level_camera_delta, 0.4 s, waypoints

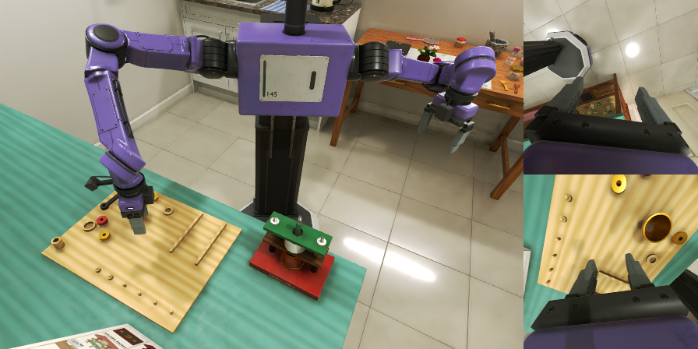R -310 644 488, -7 100 -2, -18 0 98, 52. L 510 502 685, 0 100 0, 50 0 -87, 94. Base. Camera 1553, 1 69 72, 100 -2 0

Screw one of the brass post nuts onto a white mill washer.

R368550513500539492500 B500500500
